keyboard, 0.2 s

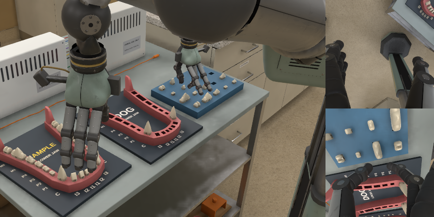R 124 766 1385, 1 100 0, 65 0 -76, 26, tips 0 -23 145, 23 101 130, 0 21 147, -23 102 129. L -107 479 642, 0 100 0, 18 0 98, 126, tips 0 76 145, 23 -74 147, 0 -74 147, -23 -74 147. Base. Camera 882, 3 54 84, 100 -5 0

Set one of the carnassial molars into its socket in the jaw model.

R> d3 f14 w7 q5 x1
